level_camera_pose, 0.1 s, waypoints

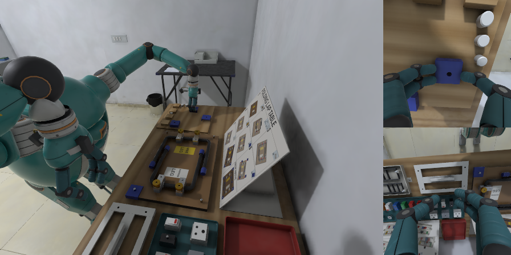R -236 325 277, 1 100 0, 21 0 98, 28, tips 0 -23 146, 12 22 146, -12 22 147. L -5 542 1027, 0 100 0, 20 0 98, 41, tips 0 32 129, 12 -26 130, -12 -26 130. Base. Camera 563, -2 55 83, 100 4 0
R441581319501600500521500598028t500500500i500500500m500500500 L499636507500600500520500598041t500500500i500500500m500500500 B500500500

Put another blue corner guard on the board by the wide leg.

R441581319500600501521499598027 L499631507500600500520500598026t500495499i500504500m500504500
